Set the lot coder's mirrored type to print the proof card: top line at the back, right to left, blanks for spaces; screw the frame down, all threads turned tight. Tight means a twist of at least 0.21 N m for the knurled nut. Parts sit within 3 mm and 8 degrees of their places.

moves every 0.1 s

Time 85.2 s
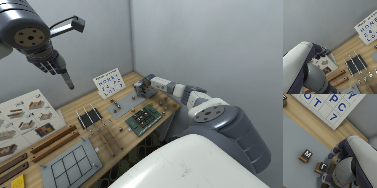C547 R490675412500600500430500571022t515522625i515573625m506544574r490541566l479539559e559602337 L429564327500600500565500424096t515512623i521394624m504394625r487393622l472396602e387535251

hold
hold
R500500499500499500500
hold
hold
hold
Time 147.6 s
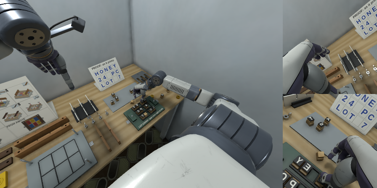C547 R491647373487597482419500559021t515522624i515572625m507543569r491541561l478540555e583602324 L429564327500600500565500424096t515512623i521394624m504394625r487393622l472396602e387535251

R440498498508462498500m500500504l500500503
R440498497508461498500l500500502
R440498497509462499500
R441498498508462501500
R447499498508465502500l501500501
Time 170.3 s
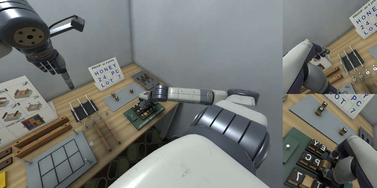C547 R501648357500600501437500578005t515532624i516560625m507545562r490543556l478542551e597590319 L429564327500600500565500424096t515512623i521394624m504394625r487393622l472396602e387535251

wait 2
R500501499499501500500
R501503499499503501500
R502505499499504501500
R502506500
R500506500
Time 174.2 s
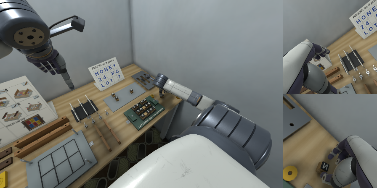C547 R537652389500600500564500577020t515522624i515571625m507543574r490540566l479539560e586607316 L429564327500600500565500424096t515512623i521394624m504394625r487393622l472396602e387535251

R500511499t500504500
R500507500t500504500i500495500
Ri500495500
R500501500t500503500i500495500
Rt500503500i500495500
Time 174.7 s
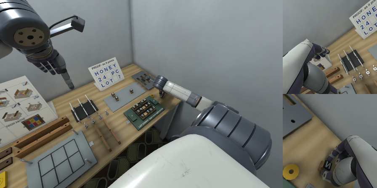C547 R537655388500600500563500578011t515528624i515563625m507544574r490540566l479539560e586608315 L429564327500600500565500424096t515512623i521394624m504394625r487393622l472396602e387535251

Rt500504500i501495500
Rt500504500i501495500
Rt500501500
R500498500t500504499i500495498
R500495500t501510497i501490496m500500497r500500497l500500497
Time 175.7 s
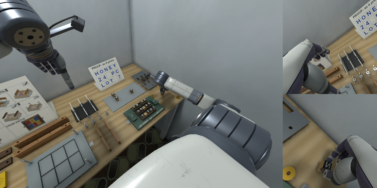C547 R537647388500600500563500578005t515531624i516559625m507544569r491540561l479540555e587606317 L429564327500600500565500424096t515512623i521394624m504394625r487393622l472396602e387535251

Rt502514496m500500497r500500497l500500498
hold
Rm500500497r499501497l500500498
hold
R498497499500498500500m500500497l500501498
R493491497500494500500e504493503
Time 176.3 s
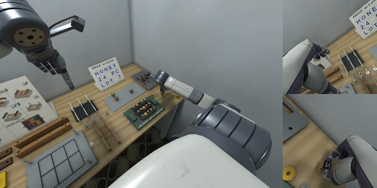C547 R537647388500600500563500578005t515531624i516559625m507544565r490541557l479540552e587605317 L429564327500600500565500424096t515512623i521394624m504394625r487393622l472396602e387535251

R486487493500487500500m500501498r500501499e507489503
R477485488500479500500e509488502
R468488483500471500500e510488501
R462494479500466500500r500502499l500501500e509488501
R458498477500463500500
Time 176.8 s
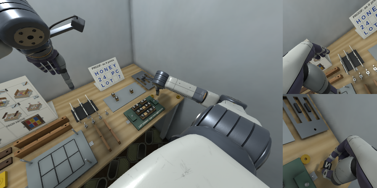C547 R526641383500600500534500594006t515531624i516559625m507545563r490542556l478541551e591600318 L429564327500600500565500424096t515512623i521394624m504394625r487393622l472396602e387535251

R457500477500462501500
R457500478500461501500
R457500478500461501500
R459500479500463501500
R463500480500466501500
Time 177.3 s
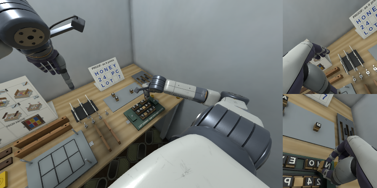C547 R503641370501600500462500593006t515531624i516559625m507545563r490543556l478542551e591596321 L429564327500600500565500424096t515512623i521394624m504394625r487393622l472396602e387535251

R470502485500473501500
R480508490500482501500
R489513495500490501500
R496515498
R499513500
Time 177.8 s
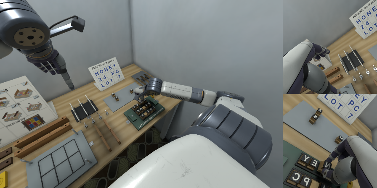C547 R494645366500600500437500578006t515531624i516559625m507545563r490543556l478542551e589597322 L429564327500600500565500424096t515512623i521394624m504394625r487393622l472396602e387535251

R500509500
hold
R500501500
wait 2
R500501501
R500504501501500501500
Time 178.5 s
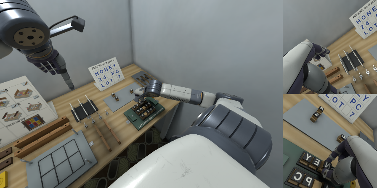C547 R494648366500600500437500578006t515531624i516559625m507545563r490543556l478542551e589598321 L429564327500600500565500424096t515512623i521394624m504394625r487393622l472396602e387535251

R500506501501500502500
R500506500
R500506500
R500506499
R500506500
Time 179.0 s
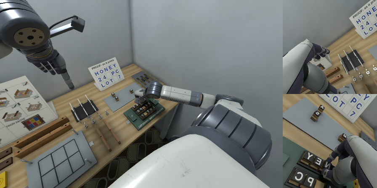C547 R494651366498600501437498578006t515531624i516559625m507545563r490543556l478542551e589600320 L429564327500600500565500424096t515512623i521394624m504394625r487393622l472396602e387535251

R500505500
R500504500
hold
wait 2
R500502500t502509497i502492497
R500500500t500502499i500498499
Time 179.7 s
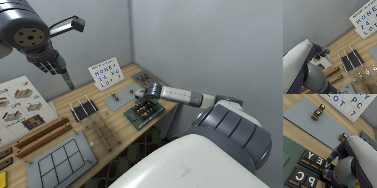C547 R493652366498600501437498578006t515531624i516559625m507545563r490543556l478542551e589600320 L429564327500600500565500424096t515512623i521394624m504394625r487393622l472396602e387535251

R500498500t500498500i500502500
R500494500t500496500i499503500
R500484500t500494500i499508500m500500501r500499501l500500501
R500476500t500490500i499513500m500498504r500498503l501498503
R500480500t500494500i500510500m499499507r500496505l501497504
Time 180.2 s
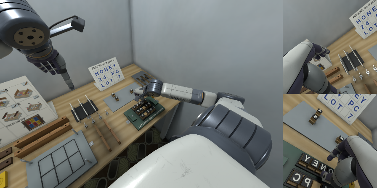C547 R493646366498600501437498578017t515524624i515567625m507545564r490542557l478541552e590598321 L429564327500600500565500424096t515512623i521394624m504394625r487393622l472396602e387535251

R500492500t500497500r500498506l500499504
Rm499500506l500499502
Rm500500505l500500502
Rm500500502r500500502
Ri499501500
Rt500493502i499509502l500500501
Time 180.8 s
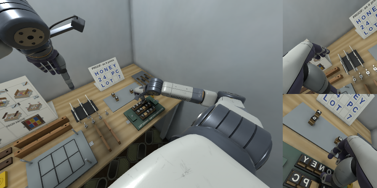C547 R494644366498600501437498578022t515521624i515573625m506544572r490540564l478539557e590597322 L429564327500600500565500424096t515512623i521394624m504394625r487393622l472396602e387535251

Rt500481502i499521501m500500501r500500501
Rt500472500i500528499m500500502r500500502l501500502
Rt500474497i501524496
hold
Rl500500501
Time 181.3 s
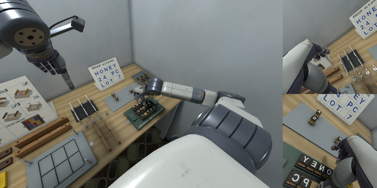C547 R493644366498600501437498578065t515492624i515602625m506544574r490540566l479539559e590597322 L429564327500600500565500424096t515512623i521394624m504394625r487393622l472396602e387535251

hold
Ri500504499
hold
hold
hold
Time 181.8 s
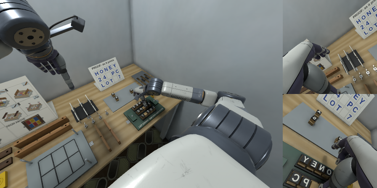C547 R493644366498600501437498578071t515488623i515605624m506544574r490540566l479539559e590597322 L429564327500600500565500424096t515512623i521394624m504394625r487393622l472396602e387535251

Re497510495
Re493524486
Re489533480
R500500500e486535477
Re482536477
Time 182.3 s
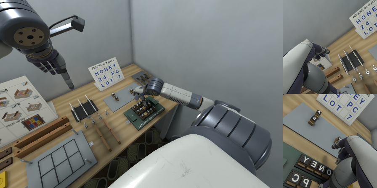C547 R493644366498600501437498578072t515488623i515606624m506544574r490540566l479539559e586608315 L429564327500600500565500424096t515512623i521394624m504394625r487393622l472396602e387535251

Re479535476
Re476534476
Re473532476
Re477525480
R500500500
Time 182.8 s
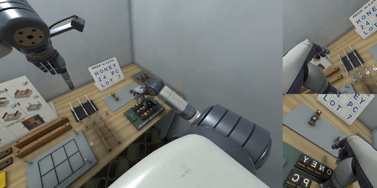C547 R493644366498600501437498578072t515488623i515606624m506544574r490540566l479539559e575624303 L429564327500600500565500424096t515512623i521394624m504394625r487393622l472396602e387535251

hold
hold
R501500505t500516501i500489502
R501500510t501517500
R501500516t500515498i500486500
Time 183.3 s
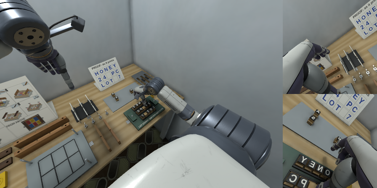C547 R494644368498600501437498578055t515500624i515597626m506544574r490540566l479539559e573624304 L429564327500600500565500424096t515512623i521394624m504394625r487393622l472396602e387535251

R502500520t500510492i500489493
R503500526t501511484i500489488
R504500532t501509490i500491490
R504500538t499503500i500495498m500500499r500500499l500500499
R505499543500499499500t499500498i500497493m500500501r499500500l501500500
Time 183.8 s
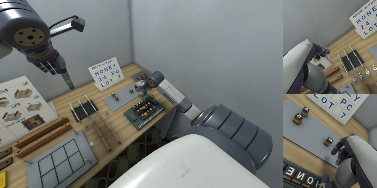C547 R495644380498600501437498578033t516515611i515581615m506544574r490540566l479539559e571621311 L429564327500600500565500424096t515512623i521394624m504394625r487393622l472396602e387535251

R505499545t499501497i500499499m500499500r500501500
R505500546t500506495i500496499m500500498r500501498l500500499
R505500545500500500500t500499500i500501500m500500499r501500500l500500501
R505500545t500501501i500497497m500500499r500500499l500500499
R505502545t500497501i500503500m500500501r500500501l500500501
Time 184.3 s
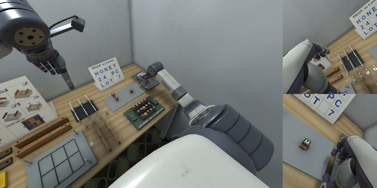C547 R498644405499600500436499577030t515516610i515578612m506543573r491540565l479539559e563615324 L429564327500600500565500424096t515512623i521394624m504394625r487393622l472396602e387535251

R505506544500499500500t500503499i500498500m500500499r500500499l500500499
R505510543t500498500i500501500m500500501r500500501l500500501
R504513541t500502500i500496498m500500499r500500499l500500499
R504517537501500499500t500505499i501494497m500500497r500500497l501500497
R504519534t500507499i501494498l501500497
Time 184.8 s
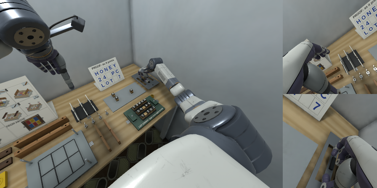C547 R500648424499600499435500576028t515516610i516576611m506543573r490540565l478539559e552608335 L429564327500600500565500424096t515512623i521394624m504394625r487393622l472396602e387535251

R503516525m500500497r500500497
R501511516t500495498i499506499m500500504r500500502l500500502
R501507509l500500502
R501505506
R500504503r500500502l500500502
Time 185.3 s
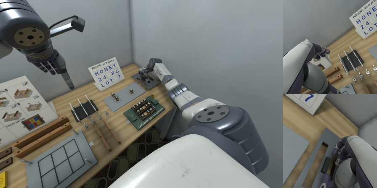C547 R502655434500600500435500576029t515516608i516578609m506543574r491540564l479539558e544604340 L429564327500600500565500424096t515512623i521394624m504394625r487393622l472396602e387535251

R499503501
R500502500
hold
hold
hold
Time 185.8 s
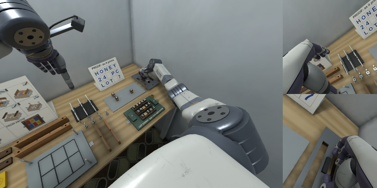C547 R501656434500600500435500576030t515515608i516578609m506543574r491540566l479539560e544604340 L429564327500600500565500424096t515512623i521394624m504394625r487393622l472396602e387535251

R500503500500499500500
R500507500
R499510500
R500509500
R500507500
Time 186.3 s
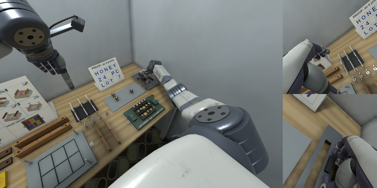C547 R501659434500600500435500576030t515515608i516578608m506543574r491540566l479539560e543604340 L429564327500600500565500424096t515512623i521394624m504394625r487393622l472396602e387535251

R500505500
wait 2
Ri500501500
Rt501499501
hold
R500505500t501504499i501495499
R500506500
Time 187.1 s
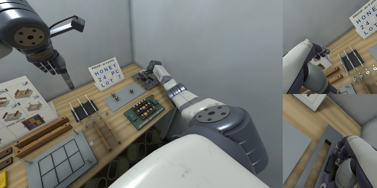C547 R501659435500600500435500576028t516517607i516577608m506543574r491540566l479539560e542604341 L429564327500600500565500424096t515512623i521394624m504394625r487393622l472396602e387535251

hold
Rt501505500i500495501
hold
Ri501496501
Rt500503499i500497499
Rt501513496i502488495m500500497r499500498l500500498
Rt502521493i504480490r500500497
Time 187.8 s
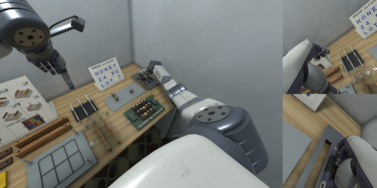C547 R501660435499600501435499576022t516520606i517571607m506543574r491540566l479539560e542604341 L429564327500600500565500424096t515512623i521394624m504394625r487393622l472396602e387535251

Rt502524492i504478489m500500497l501500497
R500503499t502525492i504477489m500500497r500500497l501501497
R500501500t502525491m500500497r500500497
R501494500m500500497l500500498
R501485500t503525490m500500497r500500497l500500498
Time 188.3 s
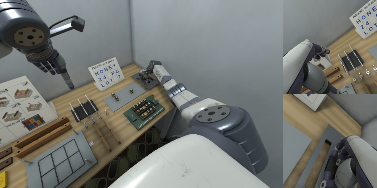C547 R501659435500600500435500576021t516521607i517571607m506544569r490540561l479540556e542604340 L429564327500600500565500424096t515512623i521394624m504394625r487393622l472396602e387535251

R500475500500500500500
R500470500m500500497r500501497l500501498
R500475500
R500486500i504476487m500500497l500501498
Rm500501498r499501498l500501498
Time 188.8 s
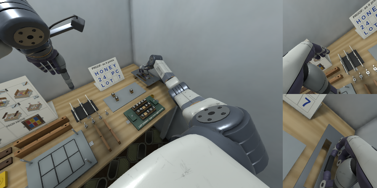C547 R501649435500600500435500576021t517521607i518571608m506544565r490541558l479541553e545602341 L429564327500600500565500424096t515512623i521394624m504394625r487393622l472396602e387535251

hold
hold
R500497496501502499500m500501499r500502499
R500495491502505498500
R499496483502510497500
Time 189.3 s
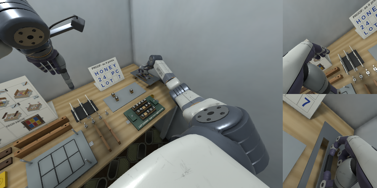C547 R502648433501600501437500578021t517521607i522571608m506545563r490543556l478542551e547604339 L429564327500600500565500424096t515512623i521394624m504394625r487393622l472396602e387535250

R499497476502515498500
R498499469501519498500
R498499465501522498500
R497499463501523498500t503525489
R497499463501523499500
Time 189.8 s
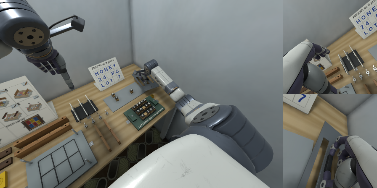C547 R501647418506600502465500594022t517521607i522571608m506545563r490543556l478542551e555614329 L429564327500600500565500424096t515512623i521394624m504394625r487393622l472396602e387535251

R498499463500524500500
R498499463499524500500
R498499464499523500500t504525489
R498500464500523500500
R498500463500523499500
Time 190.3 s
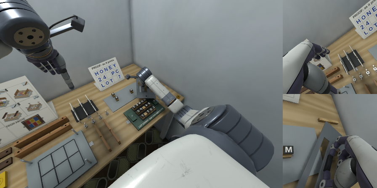C547 R500647400505600501506499600022t518521607i522571608m506545563r490543556l478542551e553623318 L429564327500600500565500424096t515512623i521394624m504394625r487393622l472396602e387535251

R497500463499523499500
R497500463499523500500
R497500463499523500500
R498500462499523499500
R498500463499523499500
